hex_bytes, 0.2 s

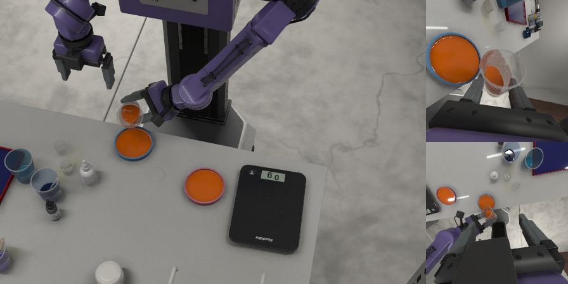R -275 1059 856, 0 100 0, -97 0 23, 94. L -206 1285 931, -81 56 15, -41 -74 53, 52. Camera 1359, 0 84 54, 100 -1 0

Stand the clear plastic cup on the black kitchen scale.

8008008008008008000008077F980483E83386C784
